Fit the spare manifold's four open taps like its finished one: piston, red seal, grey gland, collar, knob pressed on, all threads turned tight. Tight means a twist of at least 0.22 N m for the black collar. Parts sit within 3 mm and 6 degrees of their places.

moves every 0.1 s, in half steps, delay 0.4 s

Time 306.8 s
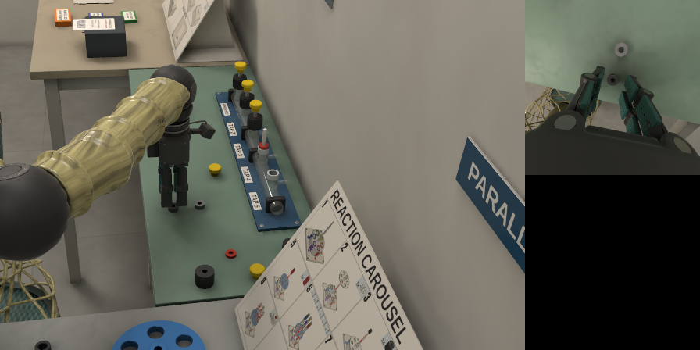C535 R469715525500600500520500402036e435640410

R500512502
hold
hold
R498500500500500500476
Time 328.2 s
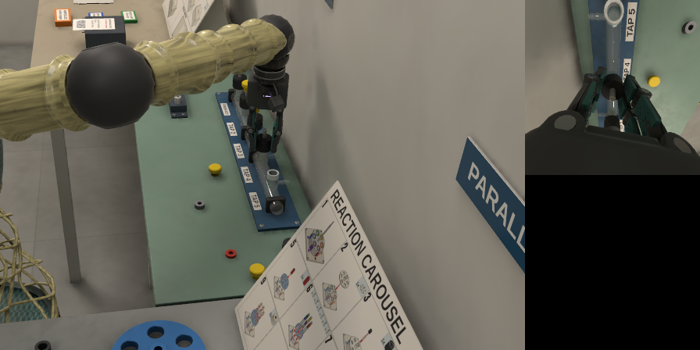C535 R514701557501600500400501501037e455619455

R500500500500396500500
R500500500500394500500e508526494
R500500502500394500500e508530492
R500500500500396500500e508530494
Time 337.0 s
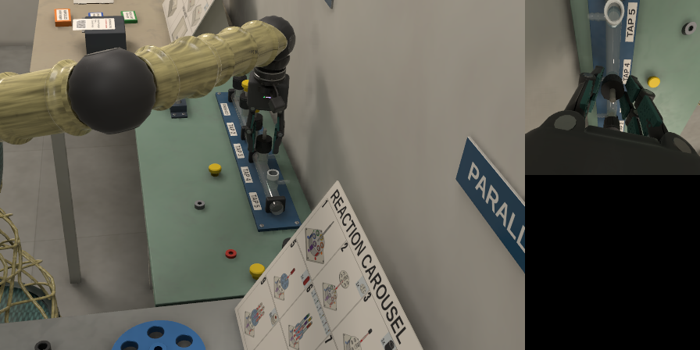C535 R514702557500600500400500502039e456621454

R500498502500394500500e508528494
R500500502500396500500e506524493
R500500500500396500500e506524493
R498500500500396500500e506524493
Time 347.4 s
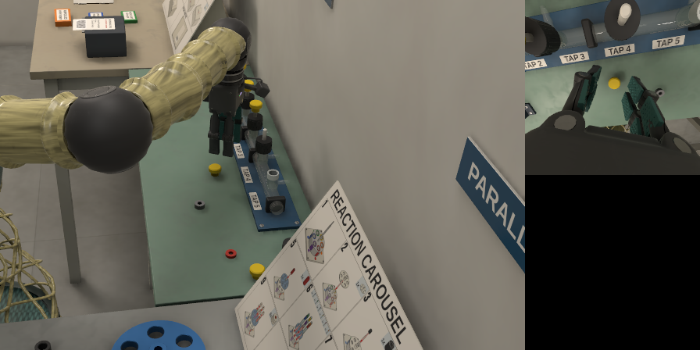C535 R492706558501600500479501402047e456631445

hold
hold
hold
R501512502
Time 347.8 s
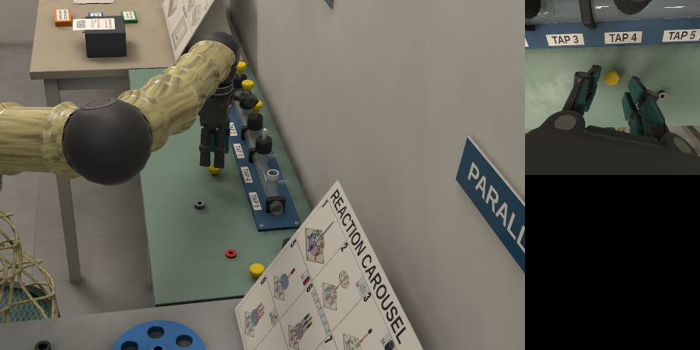C535 R488711557500600500488500401047e456634442

R503526503500502500500
R501532502e506518499
R500530500e506520499
R500524500
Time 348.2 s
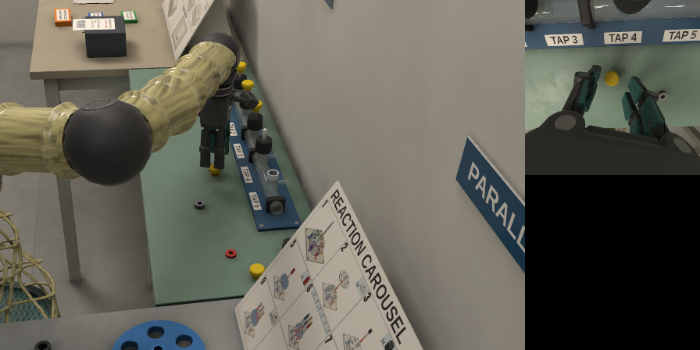C535 R488712557500600500488500401047e456634442

R500514502
hold
R500500500
R500500500500500500460
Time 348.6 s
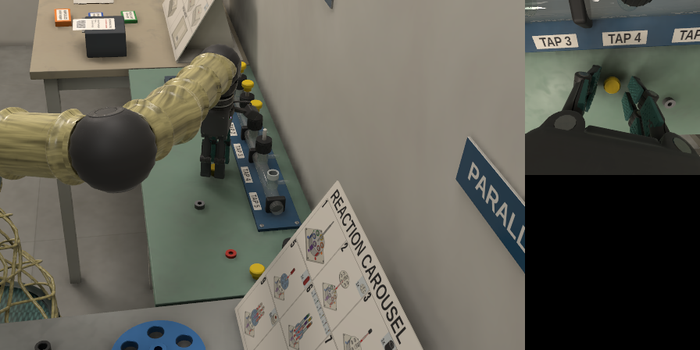C535 R488719557500600500487500401047e457637443

R500500500500500500460
R500500500500500500460
R500500500500500500475
hold
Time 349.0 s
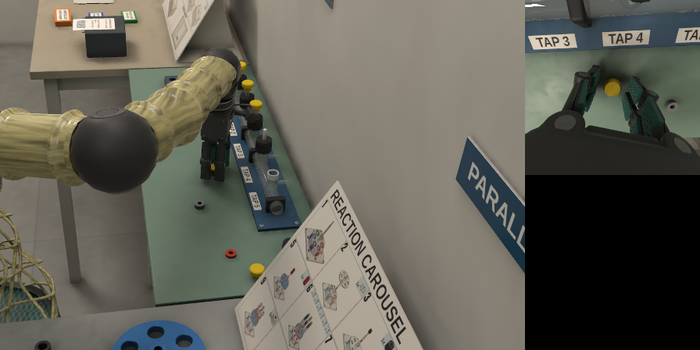C535 R489720557500600500487500401047e457638443

hold
R500488500500496500500
R500470500500492500500
R506444501500488500500e491480494
R514422501500484500500e490476498
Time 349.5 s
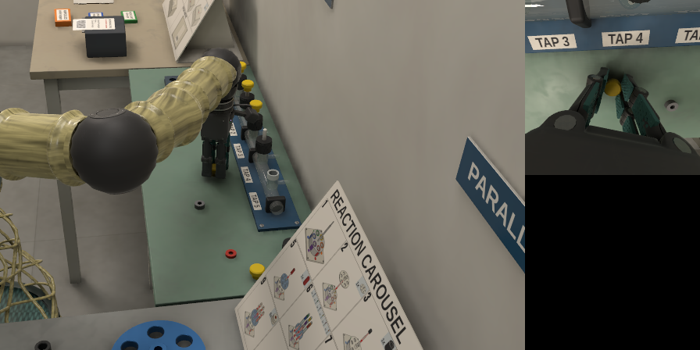C535 R489720557500600500487500401024e457638443

R527410500500482500500e491472502
R541408500500482500500e494470509
R555414501500482500500e498472516
R567426502500484500500e503478523
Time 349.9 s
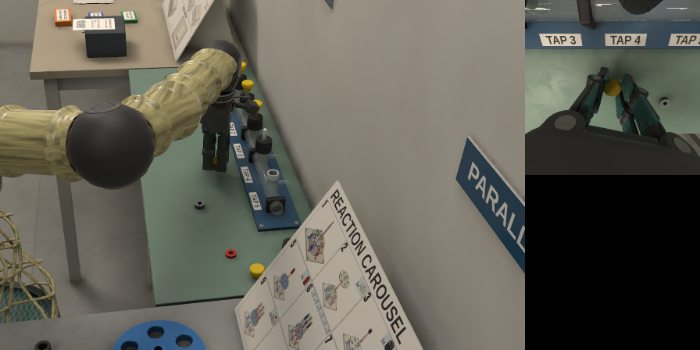C535 R489716557500600500491500400024e456635443

R574442502499484498500e508488527
R569460503499482498500e512496528
R553482503500486498500e510502519
R531502501500490500500
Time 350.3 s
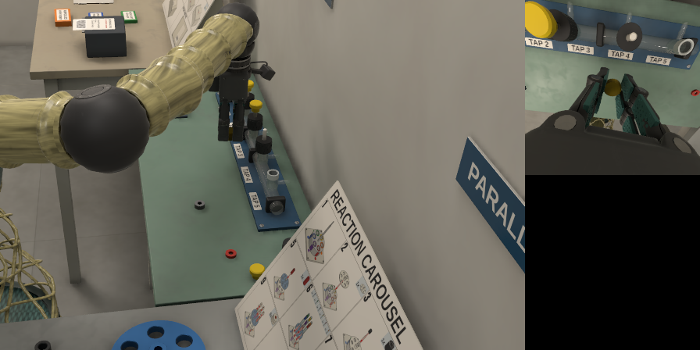C535 R498694557499600501506501400024e455629444

R513510499
R504508499
R500504502500500498500
R500502502
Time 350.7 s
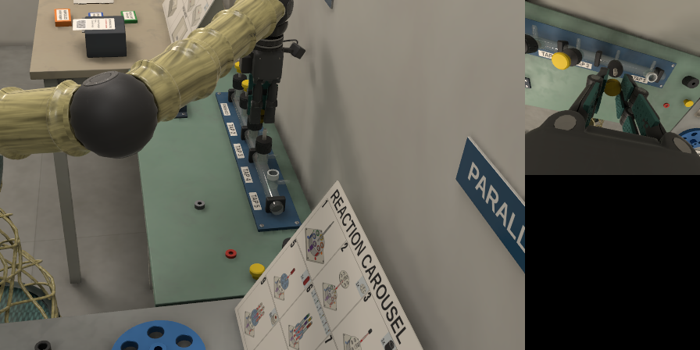C535 R512685557500600501518501402024e457628450

R500502500
hold
hold
hold
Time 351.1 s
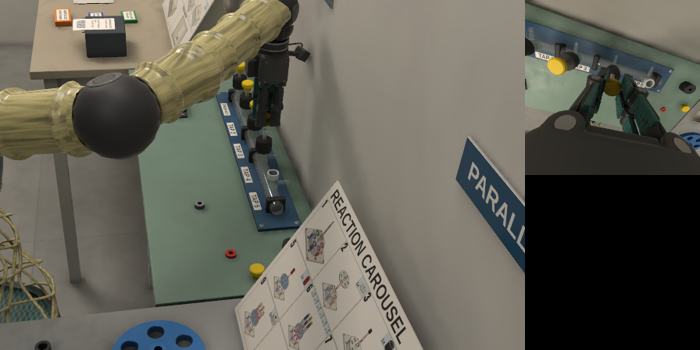C535 R514686557500600500520500402024e458629450

R500504502
R500512500
R500514500
R498512500
R498508501
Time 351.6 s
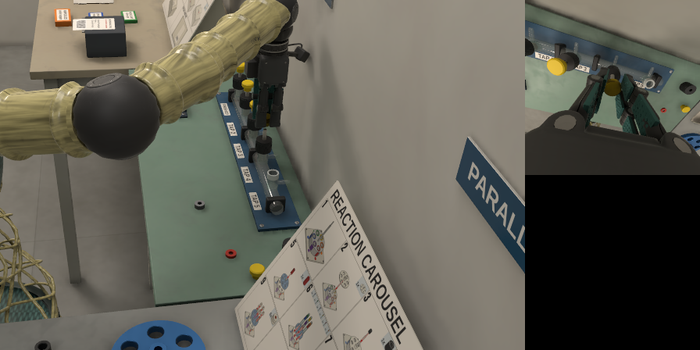C535 R514687557500600500520500402024e458629450

R500506502
R500504500
hold
hold
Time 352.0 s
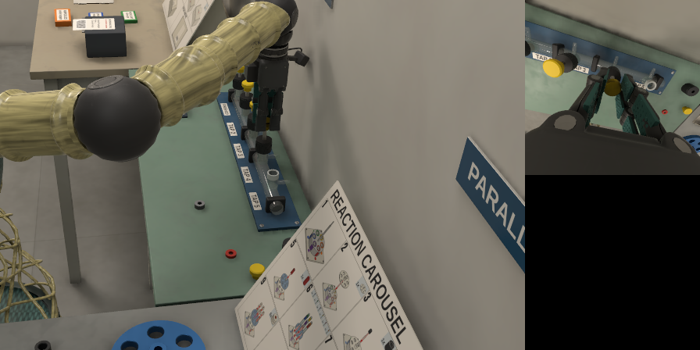C535 R514689557500600500520500402024e458629450

R500496500
R500492500e501502502
R501492502e501502502
R501496504e503502505
R501502504
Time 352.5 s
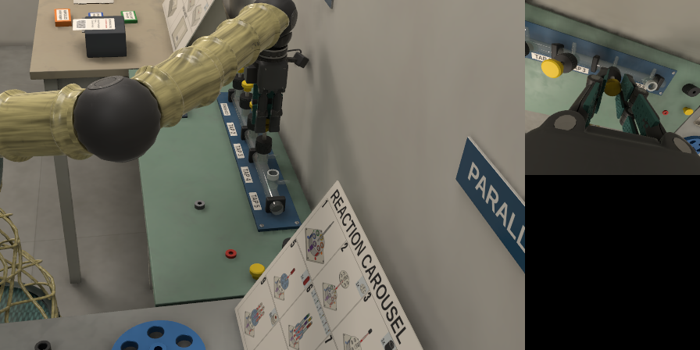C535 R514690557500600501520500402024e458629450

R500508502
R500508500
R500506500
hold
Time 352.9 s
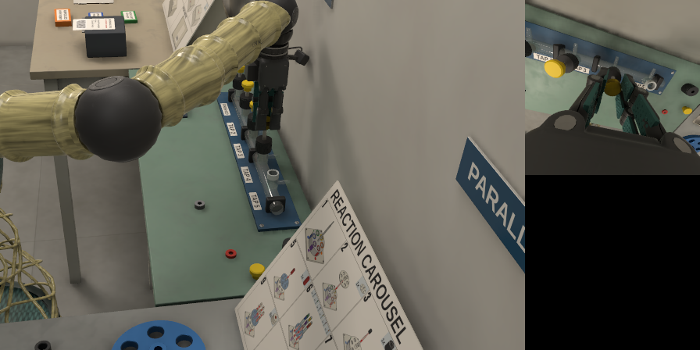C535 R514689558500600500520500402024e458630451

hold
R500498500
R500494500
R498492501
R496496501
R496502501
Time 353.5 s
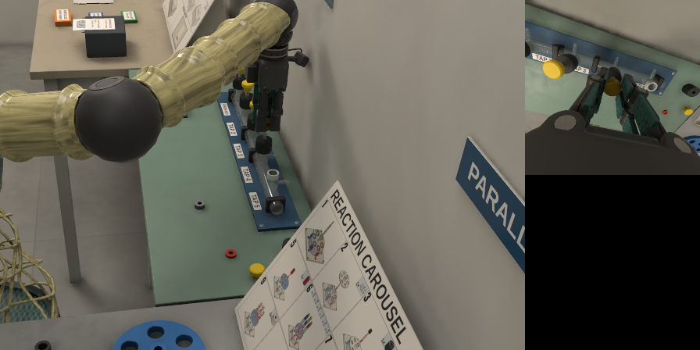C535 R514690558500600500520500402024e458630451

R498506500
R500508500
R500506500
hold
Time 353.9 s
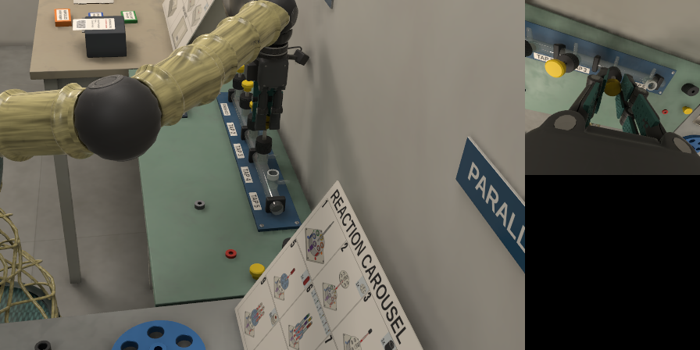C535 R514689558500600500520500402024e458629451

hold
R500498502
R500494502
R502492499
R505496495
R505502497
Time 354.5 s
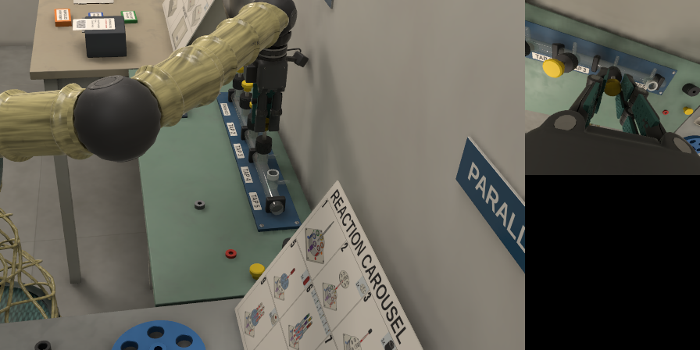C535 R514690558500600500520500402024e458629450

R502508500e502510499
R500508502
R498506500
hold
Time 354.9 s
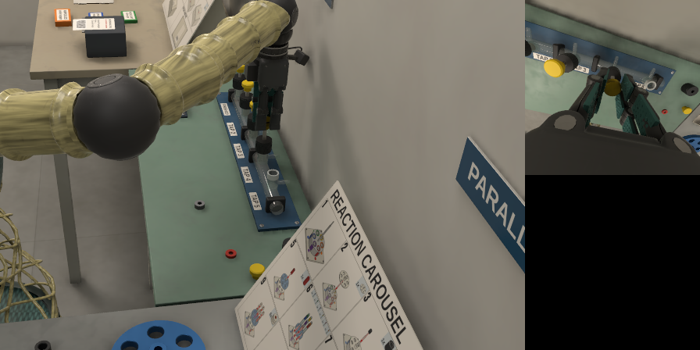C535 R514689557500600500520500402024e458629450

hold
hold
R502498500
R500492500
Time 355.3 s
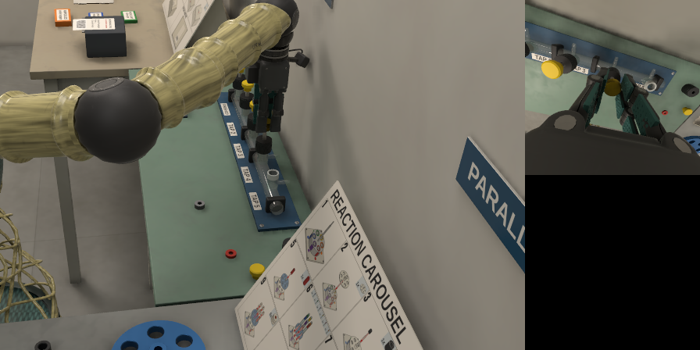C535 R514690557500600501520501402024e458630450

R496492501
R492496500
R494502501
R498506500
R500508500
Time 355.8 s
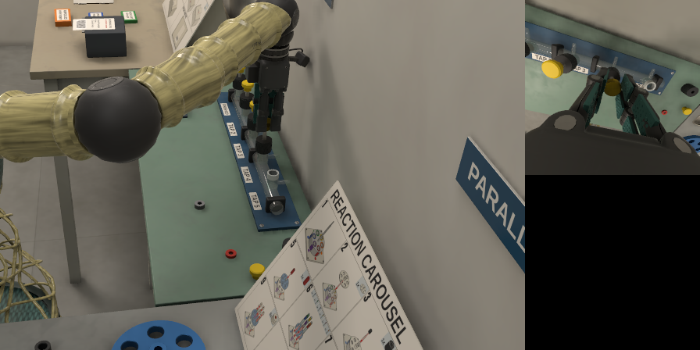C535 R514689557500600500520500402024e458630450

R500506502
hold
hold
R500500500
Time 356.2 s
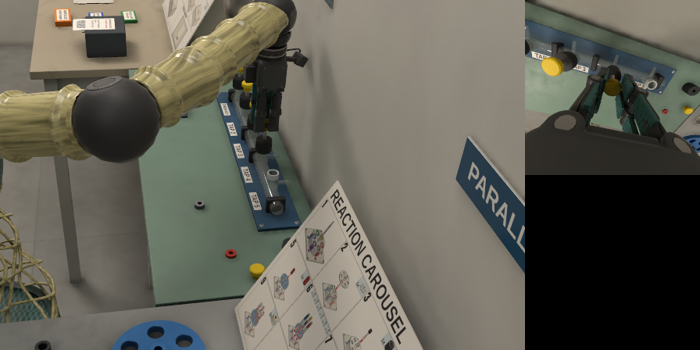C535 R513689557500600501520500402024e458629450

R500496500
R502494499
R502496499
R502502499
R502506500e504510499
R500508500
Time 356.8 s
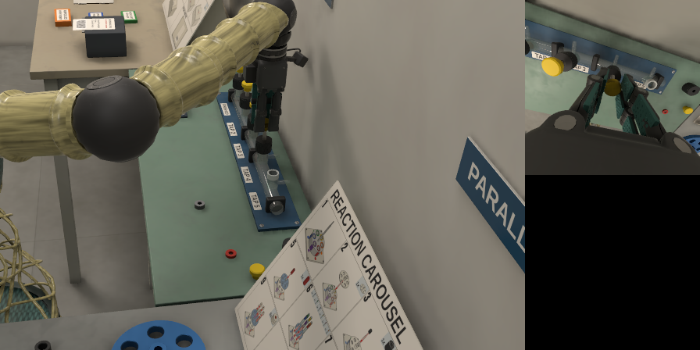C535 R513689557500600500520500402024e457629450

R500506500
hold
R500506500
hold
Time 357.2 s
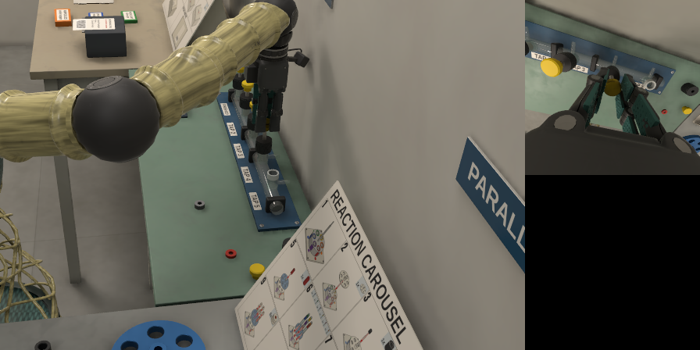C535 R514689557500600500520500402024e458630450

hold
R500498500
R500494500
R501492506
R503496511
R504504509
R501508502
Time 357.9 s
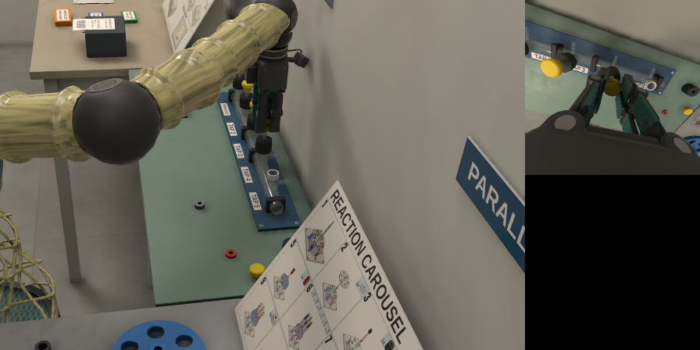C535 R514690557500600501520501402024e458630450

R498506500
R498506500
hold
hold
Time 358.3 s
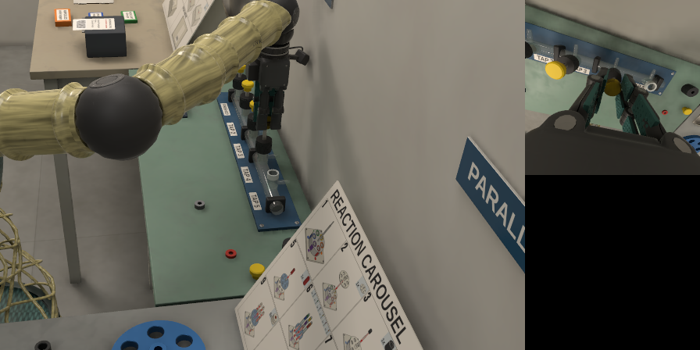C535 R515689558500600500520500402024e458629451

R500500500
R500496502
R498494501
R495496503
R496502501
R498506501e502510499
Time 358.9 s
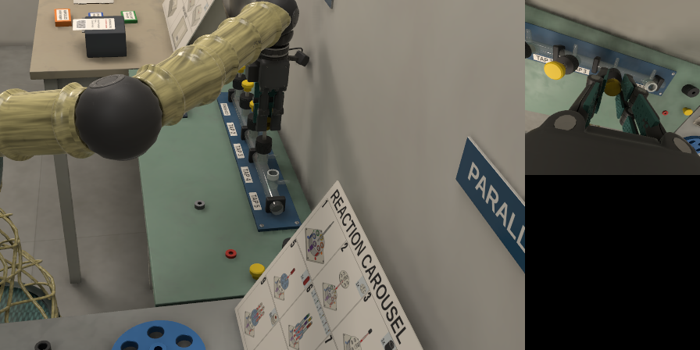C535 R514689558500600500520500402024e458629451

R500508500
R500506500
hold
hold
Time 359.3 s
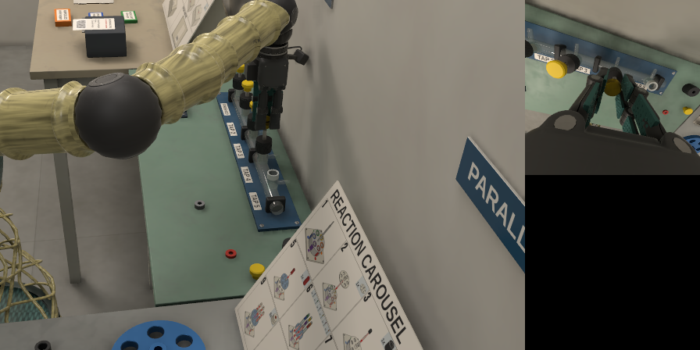C535 R514689558500600500520500402024e458629451

R500500500
R500496500
R505494497
R507496496
R505502497
R502508499
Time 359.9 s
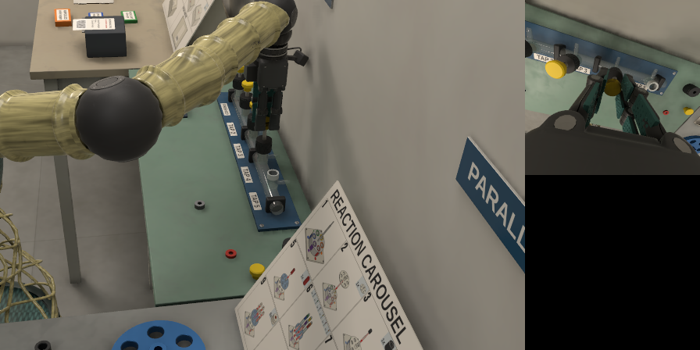C535 R514689558500600500520500402024e458630451

R500508500
hold
R500506500
hold
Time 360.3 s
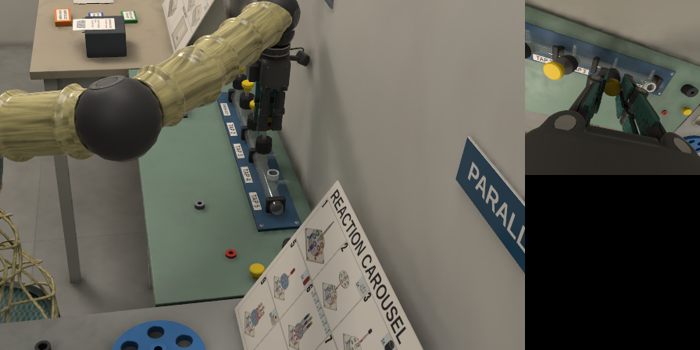C535 R515689558500600500520500402024e458630451

hold
R500500500
R498496501
R491494502
R487496503
R491502504
R498506501e502506499
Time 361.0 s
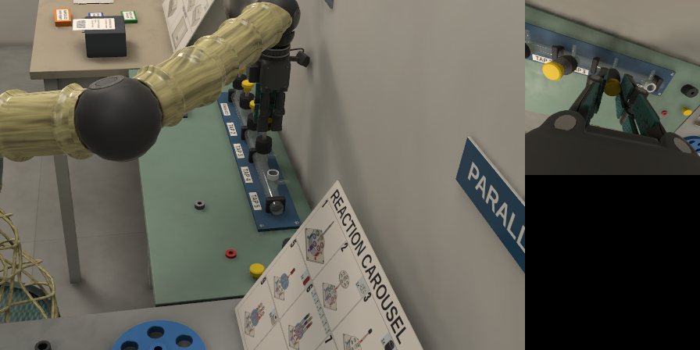C535 R515689558500600500520500402024e458630451

R500508500e504510499
R500506500
hold
hold
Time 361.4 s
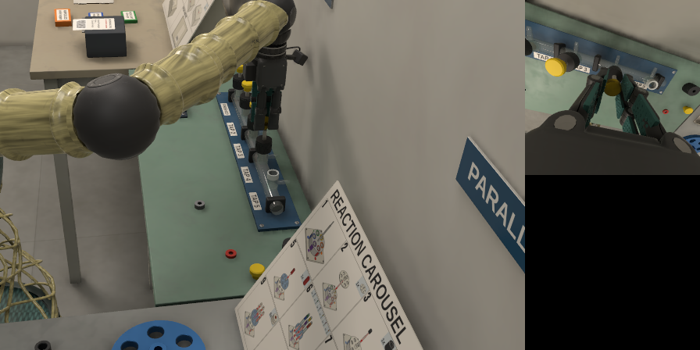C535 R513689558500600500520500402024e458629451

R500500500
R500496500
R505494495
R510496492
R510502494
R504506499
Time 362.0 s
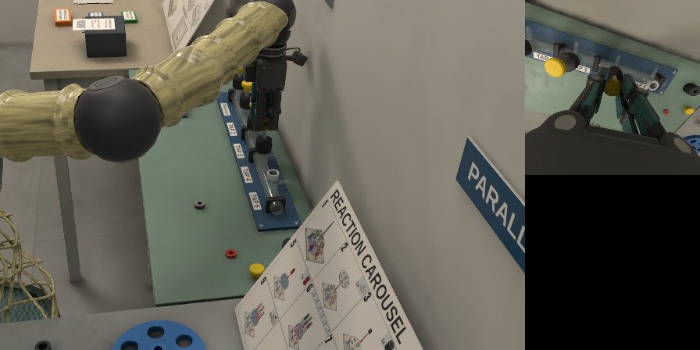C535 R513689558500600500520500402024e458630450

R500508502
hold
R500506500
hold
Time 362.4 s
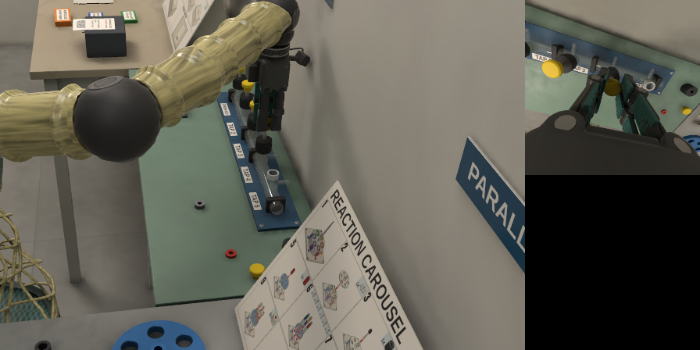C535 R515689557500600501520501402024e458630450

hold
R500500500
R498496501
R491494502
R484496504e500504498
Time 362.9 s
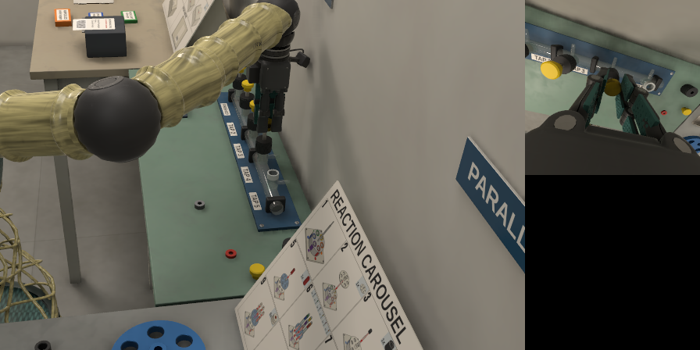C535 R515689557500600501520501402024e458630450

R489502503e500504498
R498508501e502504500
R500506500
R500506500
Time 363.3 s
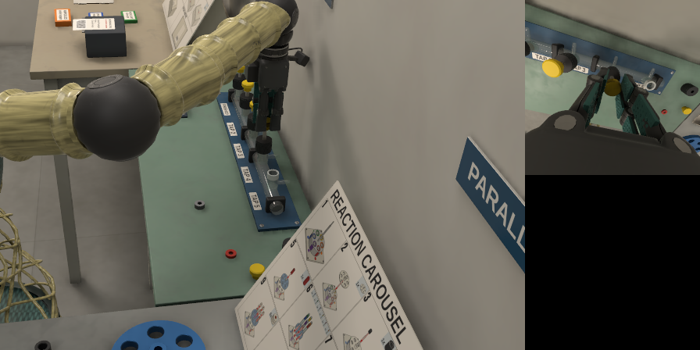C535 R514689557500600500520500402024e458629450

hold
hold
R500500502
R500496500
R505494497
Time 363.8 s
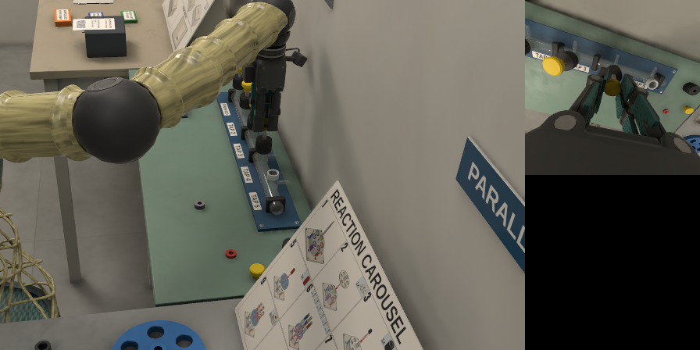C535 R513689557500600501520500402024e458630450

R510496494
R507502496
R502506499
R500506500
R500506500
hold
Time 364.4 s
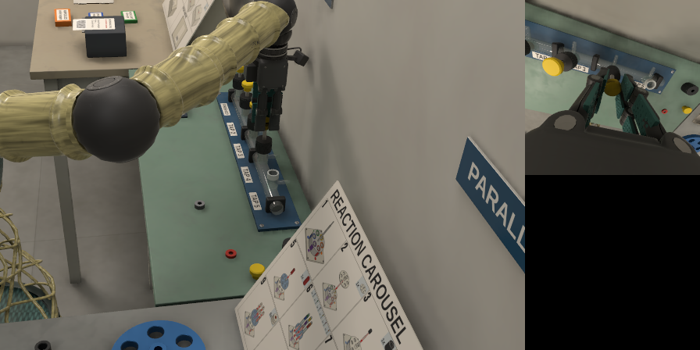C535 R514689557500600500520500402024e458629450

hold
R500500500
R500496500
R495494503
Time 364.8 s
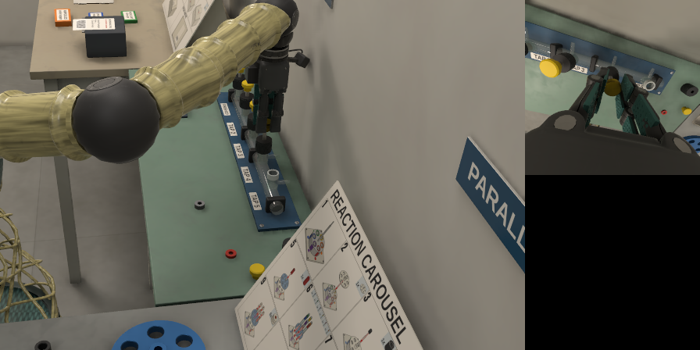C535 R514689556500600501520501402024e458630450

R489496503e500502498
R491502502e500504498
R498506500e502506500
R500506500
R500506502
hold
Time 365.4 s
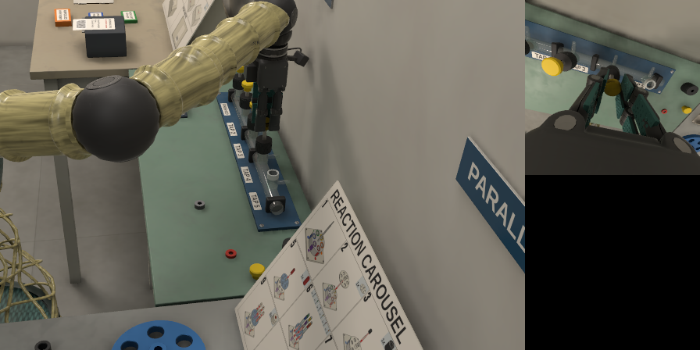C535 R513689557500600500520500402024e458629449

hold
R500500500
R500496500
R502494500
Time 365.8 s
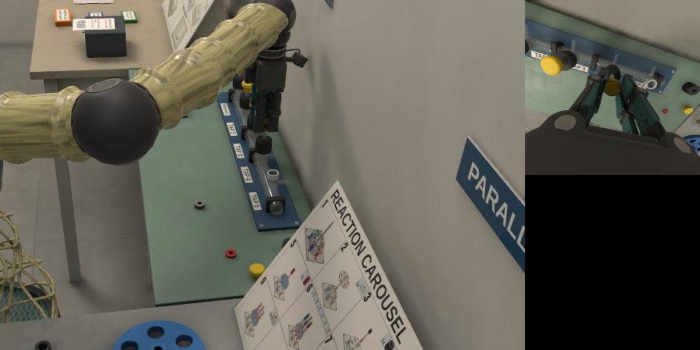C535 R513689557500600501520500402024e458630449

R502496499
R502502499
R500506498
R500508500
R500506502
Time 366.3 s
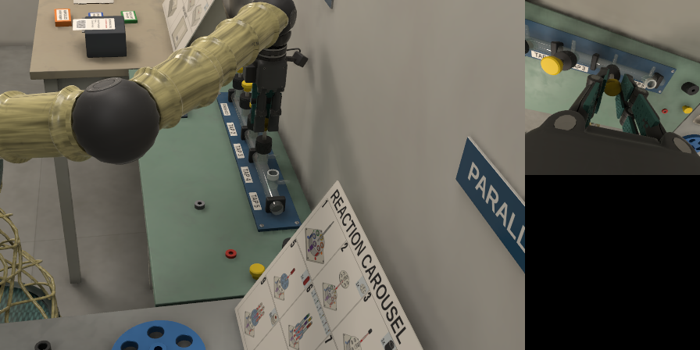C535 R513689557500600500520500402024e457630449

hold
hold
R500500502
R500494502
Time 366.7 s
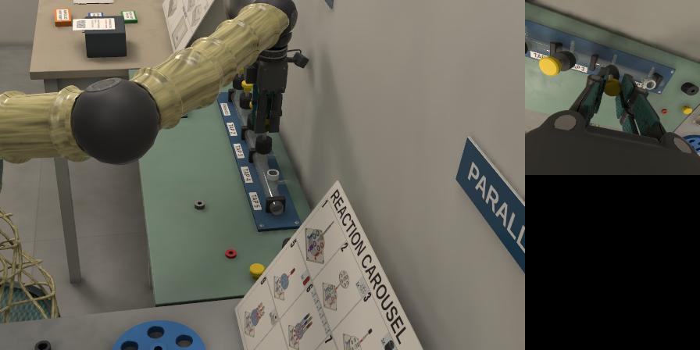C535 R513689556500600501520501402024e457630449

R501492504
R502496509
R501504506
R500508502
R500506500e504512499
R500506500e504510499
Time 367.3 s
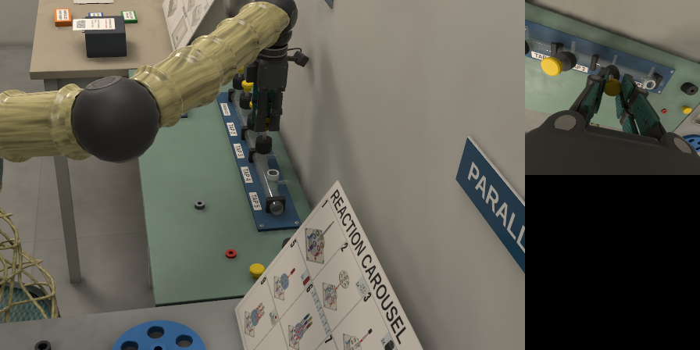C535 R514689557500600500520500402024e457629450

hold
hold
hold
R500504500
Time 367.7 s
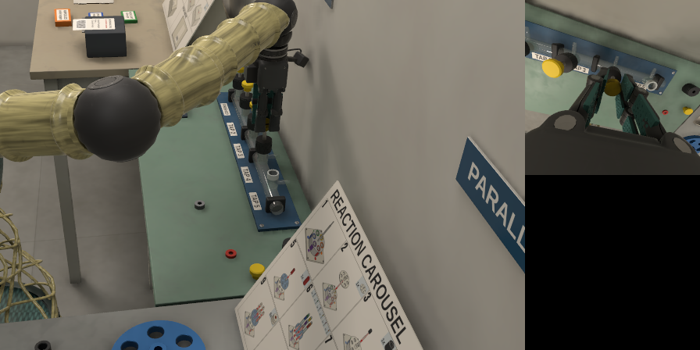C535 R514690557500600500520500402024e458630450

R500512502
R500520502
R500524502
R500530500
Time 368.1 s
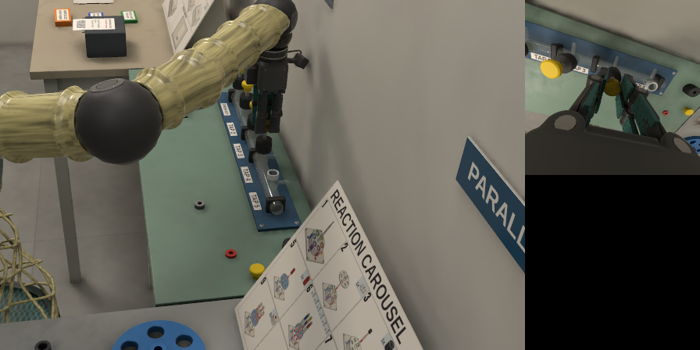C535 R514690557500600500520500402024e458630450

R500536500
R500538500
R500534502e506520499
R500516502e502512499
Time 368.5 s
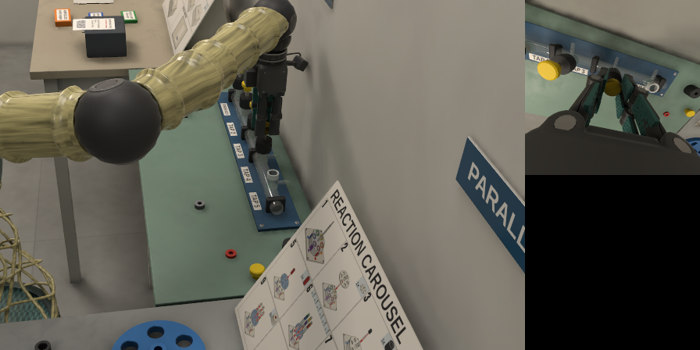C535 R514692557501600501520500402024e458631450

R500498500e500502500
R500494502
hold
hold
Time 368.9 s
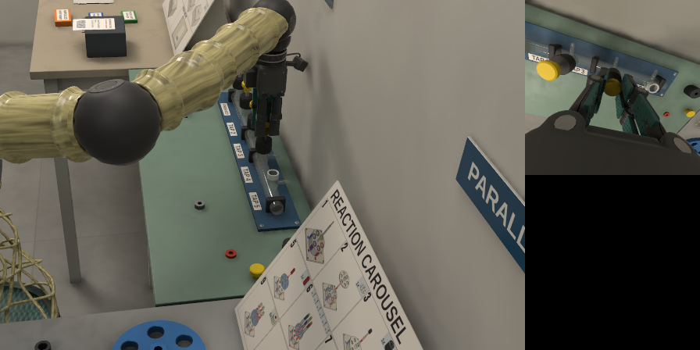C535 R514692557501600500520500402024e458631450

R500498500
hold
hold
hold
R500500500
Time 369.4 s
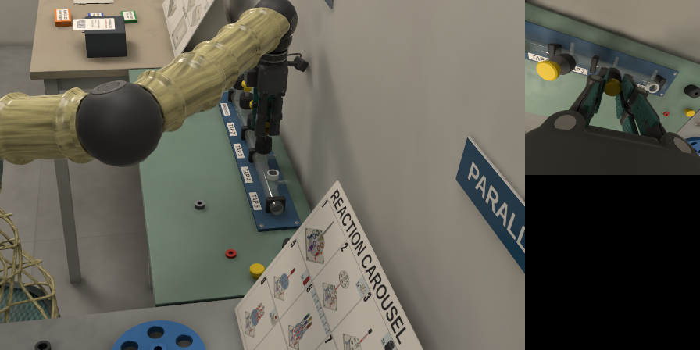C535 R514692557500600500520500402024e458631450

hold
hold
hold
R500500500500500500518
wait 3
R500496502
R498482501
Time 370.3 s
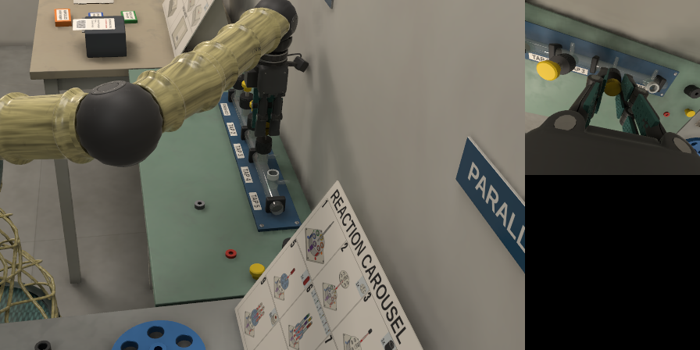C535 R514692557500600501520501402025e458631450

R494466507
R487450519e497478514
R475444535e500474525
R459454558e503470538
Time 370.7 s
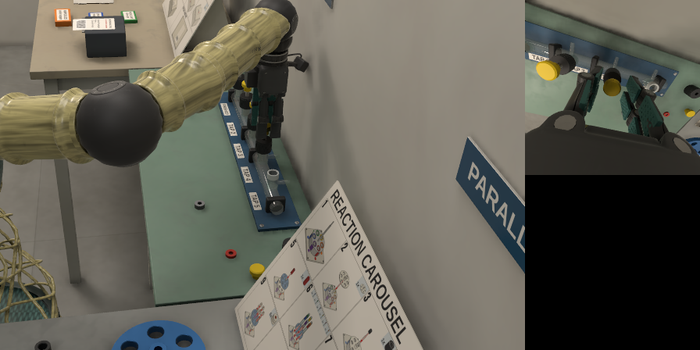C535 R514692557500600501520501402042e458631450

R447472575e508472549
R440488584e511480554
R440500586e512484559
R438510584e514490561
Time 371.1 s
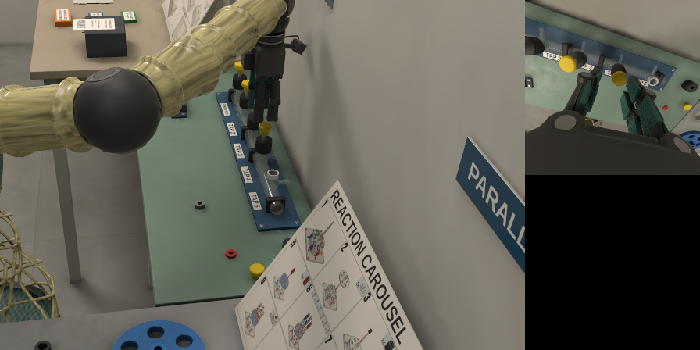C535 R512684560500600501520501402042e458626453

R440514584e513492563
R441520582e513494565
R441522582500500500486e512496567
R441524582e512500569
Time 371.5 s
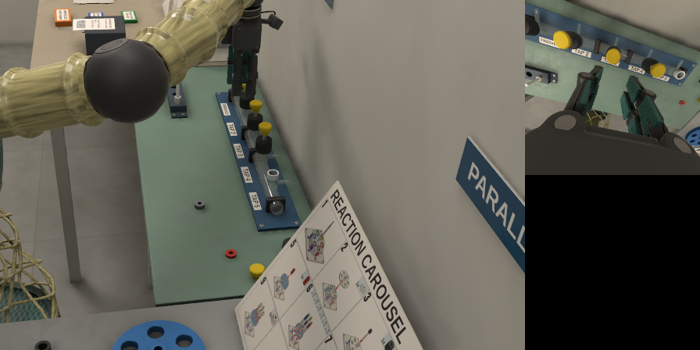C535 R500678577500600500520500402042e460621464

R441528582e510502570
R443532581e507502572
R444532579e507504572
R447534573e506508569
